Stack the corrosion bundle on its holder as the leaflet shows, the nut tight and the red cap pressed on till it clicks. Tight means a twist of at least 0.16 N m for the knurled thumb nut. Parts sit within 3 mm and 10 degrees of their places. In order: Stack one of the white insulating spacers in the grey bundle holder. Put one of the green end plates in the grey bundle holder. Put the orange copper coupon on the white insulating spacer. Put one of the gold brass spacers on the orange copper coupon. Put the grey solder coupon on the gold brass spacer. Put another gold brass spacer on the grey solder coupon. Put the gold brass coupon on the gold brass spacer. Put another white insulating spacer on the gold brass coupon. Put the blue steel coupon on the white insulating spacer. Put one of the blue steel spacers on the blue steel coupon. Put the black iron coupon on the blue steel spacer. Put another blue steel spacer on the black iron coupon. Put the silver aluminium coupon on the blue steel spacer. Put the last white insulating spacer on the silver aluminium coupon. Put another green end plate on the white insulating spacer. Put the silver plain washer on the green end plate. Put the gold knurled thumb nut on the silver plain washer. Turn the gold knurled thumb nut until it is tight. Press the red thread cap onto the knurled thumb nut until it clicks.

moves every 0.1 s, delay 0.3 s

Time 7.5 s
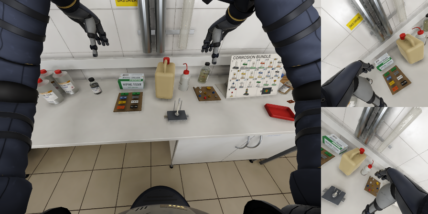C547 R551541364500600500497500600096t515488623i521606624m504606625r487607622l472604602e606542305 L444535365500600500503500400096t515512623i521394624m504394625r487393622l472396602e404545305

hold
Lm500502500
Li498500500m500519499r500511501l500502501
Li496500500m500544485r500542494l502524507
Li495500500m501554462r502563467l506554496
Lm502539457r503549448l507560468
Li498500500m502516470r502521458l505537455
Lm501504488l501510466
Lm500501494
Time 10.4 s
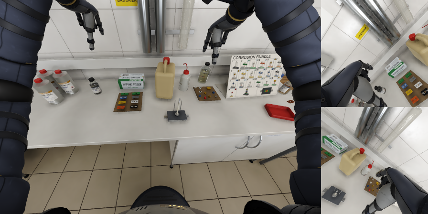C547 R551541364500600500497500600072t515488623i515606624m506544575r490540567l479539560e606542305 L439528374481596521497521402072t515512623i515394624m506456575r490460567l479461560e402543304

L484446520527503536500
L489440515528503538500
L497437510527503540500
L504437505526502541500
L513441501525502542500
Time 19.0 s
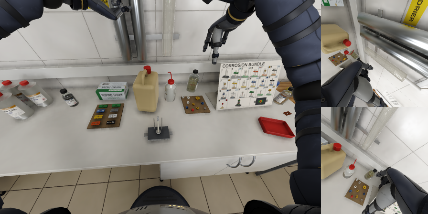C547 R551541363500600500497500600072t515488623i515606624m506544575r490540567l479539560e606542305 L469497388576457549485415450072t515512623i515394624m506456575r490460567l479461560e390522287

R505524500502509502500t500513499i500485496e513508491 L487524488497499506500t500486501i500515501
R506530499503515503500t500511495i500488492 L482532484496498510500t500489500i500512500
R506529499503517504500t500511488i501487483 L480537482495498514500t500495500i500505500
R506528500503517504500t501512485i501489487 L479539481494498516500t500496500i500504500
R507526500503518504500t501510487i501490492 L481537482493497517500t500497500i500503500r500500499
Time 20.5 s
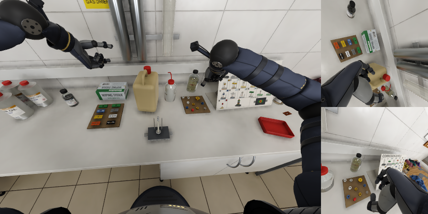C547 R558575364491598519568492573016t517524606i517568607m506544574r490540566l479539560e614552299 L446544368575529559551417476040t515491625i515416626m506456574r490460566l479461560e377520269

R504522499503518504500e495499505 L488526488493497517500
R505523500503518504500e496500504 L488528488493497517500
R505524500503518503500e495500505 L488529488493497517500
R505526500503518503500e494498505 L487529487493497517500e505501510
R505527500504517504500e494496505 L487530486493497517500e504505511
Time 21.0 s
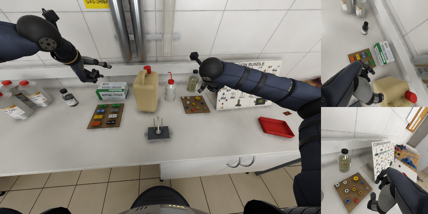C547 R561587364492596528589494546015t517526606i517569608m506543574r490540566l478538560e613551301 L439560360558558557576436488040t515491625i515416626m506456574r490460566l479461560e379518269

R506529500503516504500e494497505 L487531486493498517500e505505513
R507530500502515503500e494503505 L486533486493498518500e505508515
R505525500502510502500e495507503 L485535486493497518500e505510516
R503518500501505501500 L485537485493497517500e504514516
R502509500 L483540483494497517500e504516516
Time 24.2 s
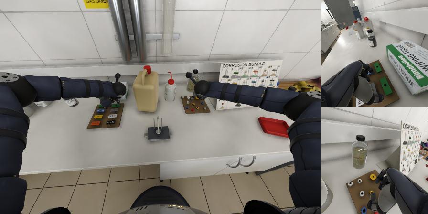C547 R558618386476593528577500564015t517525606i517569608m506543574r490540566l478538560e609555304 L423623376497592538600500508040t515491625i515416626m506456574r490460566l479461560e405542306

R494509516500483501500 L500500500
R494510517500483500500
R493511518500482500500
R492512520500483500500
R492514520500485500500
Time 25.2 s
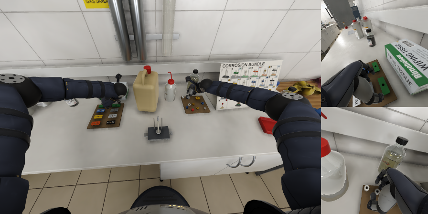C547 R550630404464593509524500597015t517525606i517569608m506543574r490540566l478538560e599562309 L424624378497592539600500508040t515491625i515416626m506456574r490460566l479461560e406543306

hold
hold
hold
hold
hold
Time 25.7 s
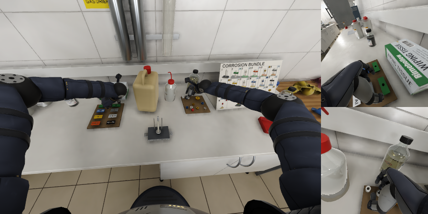C547 R549631405464593508523500597015t517525606i517569608m506543574r490540566l478538560e599562309 L424624378497592539600500508040t515491625i515416626m506456574r490460566l479461560e406543306

R496502501 L500502505
R492506503 L500506510
R490509503500500501500 L500509511
R492509503 L500510509
R495509502 L500508506
R497508501 L500507504
R499506500 L500506502
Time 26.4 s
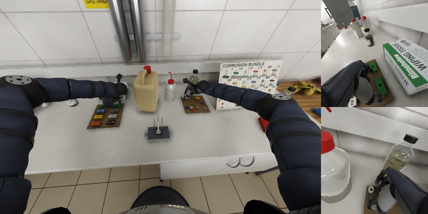C547 R547633405463593508523500597015t517525606i517569608m506543574r490540566l478538560e596564310 L423627381497592539600500508040t515491625i515416626m506456574r490460566l479461560e408546308

R499504500 L501504500
hold
hold
Rt501504500i501496500 Lt500496500i500504500
Rt501505500i501495500 Lt500495500
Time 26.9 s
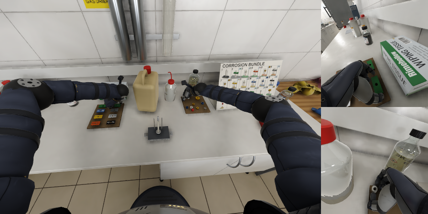C547 R545637406463593509523500597015t517525606i517569608m506543574r490540566l478538560e594566311 L424630383497592539600500508040t515491625i515416626m506456574r490460566l479461560e410548309

Ri500495500 Lt500495500i500505500
Rt500502500i500495500 Lt500497500i500505500
Rt500501500i501495500 Lt500497500i500505500
Rt500502500i501495500 L500500500t500497500i500505500
Rt500503500i500497500 Lt500496500i500505500
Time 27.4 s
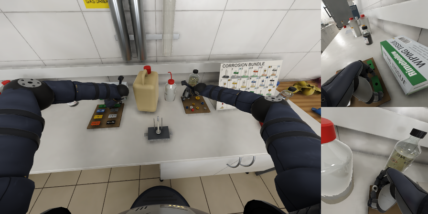C547 R545637406463593509523500597008t518530606i518563608m506543574r490540566l478538560e594566311 L424630383497592539600500508032t515486625i515422626m506456574r490460566l479461560e410548309

Rt500500499i500498498m500500499r500500499 Lt500495500i500505500
Rt500502498i500497497m500500497r500500497l501501498 Lt500495500i500505500
Lt500495500i500505500
Rt500503499i500496499m500500497r500500497l501500497 Lt500495500i500506500
Rm500500497r500500497l500500497 Lt500495500i500506500
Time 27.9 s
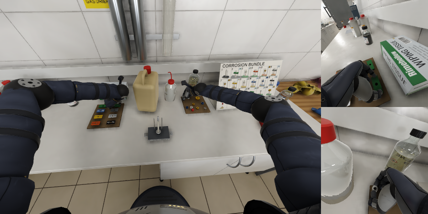C547 R545637406463593509523500597006t517531606i518560608m506543574r490540566l478539560e594566311 L424630383497592539600500508023t515481625i516429626m506456574r490460566l479461560e410548309

Rm500500497r500500497 Lt500494500i500506500
Ri501496498m500500497r500500497l500501498 Lt500494500i500506500
Lt499494500i500506500
Rm500501498r500501498l500501498 Lt500495500i501506500
Lt500494500i501506500
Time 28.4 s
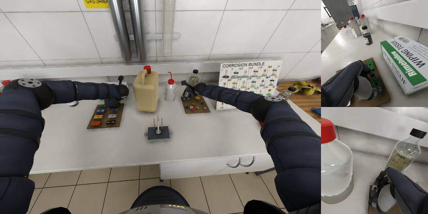C547 R545637406463593509523500597004t518532606i518560608m506543569r490540561l479539555e594566311 L424630383497592539600500508011t515473625i516437626m506456574r490460566l479461560e410548309

Lt500494500i501506500
Rm500500499r500502499 Lt500494499i500506499
Lt500494499i500504499
Lt500495500
hold
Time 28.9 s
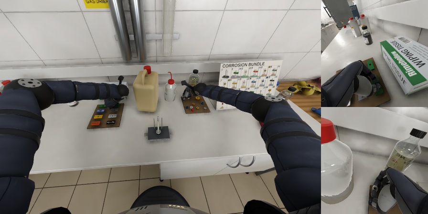C547 R545637406463593509523500597005t518532606i518560608m506544566r490541558l478541553e594566311 L424630383497592539600500508000t515464625i517446626m506456574r490460566l479461560e410548309

Lt500497499i501504499
Lt500493497i501508497m500500497r500500497l500500498
Ll501500497
Lt501494498i501507498l501500498
Lt501502500i500497501
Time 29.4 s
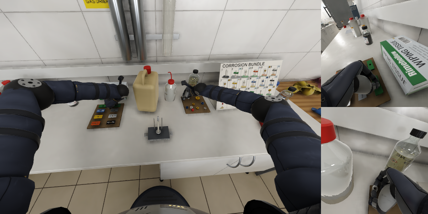C547 R545637406463593509523500597005t518532606i518560608m506544565r490542558l478541553e594566311 L424630383497592539600500508000t515460625i517448626m506456574r490460566l479461559e410548309

Lt500519501i498480502m500500502r500500502l500500502
Lt500527500i498471500m500500503
Lt500526499i499476499r500500502
Lt500515499i500484498l500500501
hold
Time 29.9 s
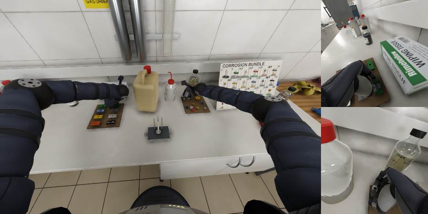C547 R545637406463593509523500597005t518532606i518560608m506544565r490542558l478541553e594566311 L424630383497592539600500508008t515470625i516438627m506456573r490460564l479461558e410548309

hold
hold
hold
hold
hold
R500496499 L500495499
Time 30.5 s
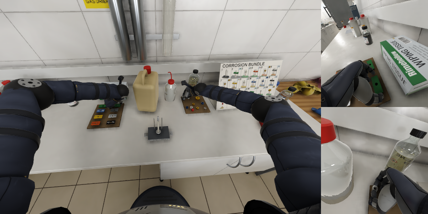C547 R545637406463593509523500597005t518532606i518560608m506544565r490542558l478541553e594566311 L424630383497592539600500508039t515491624i515416625m506456574r490460566l479461559e410548309

R500491499 L500490498
R499484498500502500500e504486500 L500487495
R497479495500504500500e507484498 L501487491
R495481491500509500500 L500490490
R494487488500515500500 L500494491
R493491487500517500500
R493492489500517500500 L500500498
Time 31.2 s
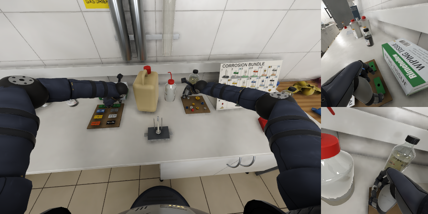C547 R544631405463593510526500597005t518532606i518560608m506544565r490542558l478541553e596562311 L424626381497592539600500508039t515491624i515416625m506456574r490460566l479461559e408545308

R494494490499517500500
R494495489499517500500 L500500500
R493495489500518500500
R493495490500518500500
R494495490500517499500
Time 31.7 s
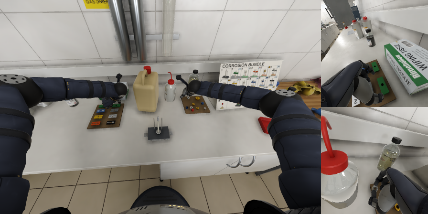C547 R541626399468593520554500584005t518532606i518560608m506544565r490542558l478541553e596559311 L424624378497592539600500508039t515491624i515416625m506456574r490460566l479461559e406544307

R494496490500517499500
R494496490499517500500
R494496490499517500500
R494496490500517500500
R493496490500517500500
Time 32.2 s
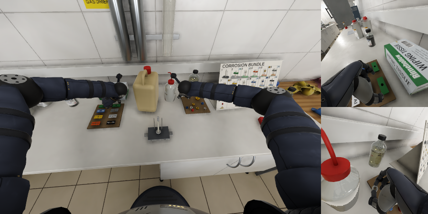C547 R538623394477592530578500562005t518532606i518560608m506544565r490542558l478541553e590559314 L424624378497592539600500508039t515491624i515416625m506456574r490460566l479461559e407544307

R493496490499517500500
R493496489499517500500
R492495487500517500500
R491494486500517499500
R492495487499513499500
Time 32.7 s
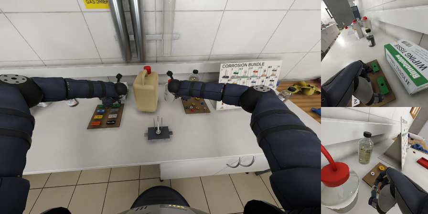C547 R535621389487593535594501534005t518532606i518560608m506544565r490542558l478541553e581559317 L424624378497592539600500508039t515491624i515416625m506456574r490460566l479461559e407544307

R494496489500508500500
R497497494500504500500
R499499498t501501499
hold
R500500500
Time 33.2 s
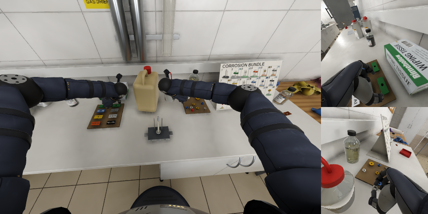C547 R532618382497593537600500509005t518532606i518560608m506544565r490542558l478541553e574560319 L424625378497592539600500508039t515491624i515416625m506456574r490460566l479461559e407544307

hold
L500503504
L500506508
L500508509
L500509508
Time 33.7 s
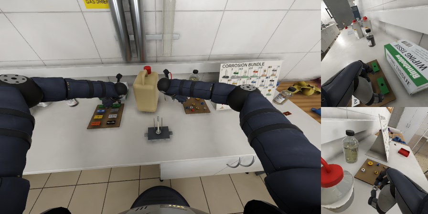C547 R531618382497593537600500508005t519532606i518560608m506544565r490542558l478541553e573560319 L424624378497592539600500508039t515491624i515416625m506456574r490460566l479461559e407544307

L499509506
L500508503
L500505501
L500504500
hold
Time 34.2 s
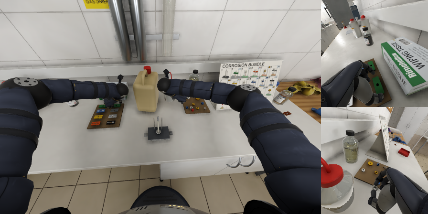C547 R532618382497593537600500508005t519532606i518560608m506544565r490542558l478541553e573560319 L424629382497592539600500508039t515491624i515416625m506456574r490460566l479461559e410548309

hold
L500500500t500495500i500505500
Lt500494500
Li500505500
Lt500496500i500505500
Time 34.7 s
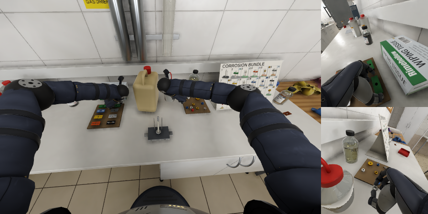C547 R532618382497593537600500508005t519532606i518560608m506544565r490542558l478541553e573560319 L424631383497592539600500508039t515491624i515416625m506456574r490460566l479461559e410549309

Lt500497500i500505500
Lt500497500i500505500
Lt500496500i500505500
Lt500496500i500505500
Lt500496500i500505500
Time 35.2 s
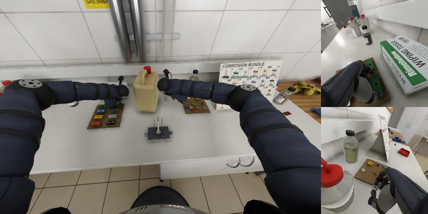C547 R532618382497593537600500508005t519532606i518560608m506544565r490542558l478541553e573560319 L424631383497592539600500508028t515483624i515424625m506456574r490460566l479461559e410549309

Lt500496500i500505500
Lt500496500i500505500
Lt500496500i500505500
Lt500496500i500505500
Lt500496500i500505500
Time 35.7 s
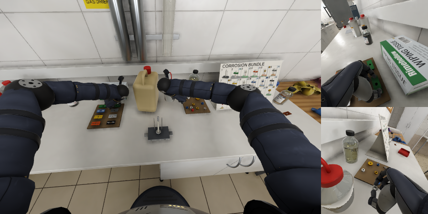C547 R532618382497593537600500508005t519532606i518560608m506544565r490542558l478541553e573560319 L424631383497592539600500508019t515478624i515431625m506456574r490460566l479461559e410549309

Lt500496500i500505500
Lt500496500i500505500
Lt500495500i501505500
Lt500495500i501505500
Lt500495500i501505500
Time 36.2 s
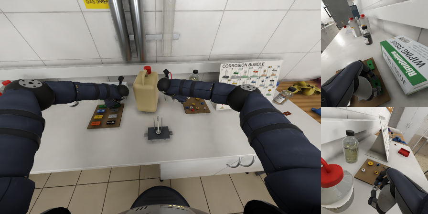C547 R532618382497593537600500508005t519532606i518560608m506544565r490542558l478541553e573560319 L424631383497592539600500508009t515472624i516439626m506456574r490460566l479461559e410549309

Lt500495500i501505500
Lt500495500i500504500
Lt500495500
Lt500495500
Lt500495500
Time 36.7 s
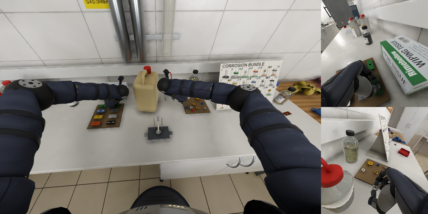C547 R532618382497593537600500508005t519532606i518560608m506544565r490542558l478541553e573560319 L424631383497592539600500508000t515465624i517446626m506456574r490460566l479461559e410549309

Lt500496498i501505498m500500499
Lt500493497i501509497m500500497r500500497l500500497
Ll501500497
Li501507498m500500497
Lt501503500i500497500m500500499l501500500
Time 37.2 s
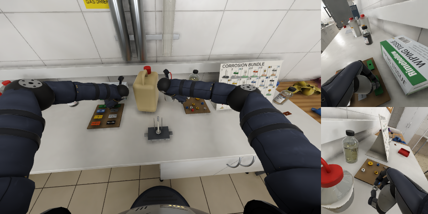C547 R532618382497593537600500508005t519532606i518560608m506544565r490542558l478541553e573560319 L424631383497592539600500508000t515460625i517448626m506456574r490460566l479461559e410549309

Lt500519501i498480502m500500502r500500502l500500502
Lt500529501i498470501m500500504
Lt500525500i499472500r500500502l500500502
Li500479497r500500502
Li500490498l500500501
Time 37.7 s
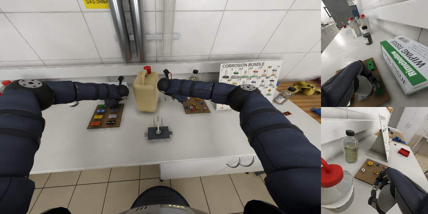C547 R532618382497593537600500508005t519532606i518560608m506544565r490542558l478541553e573560319 L424631383497592539600500508000t515466625i516446626m506456571r490460563l479461557e410549309

Li500497499
hold
hold
hold
hold
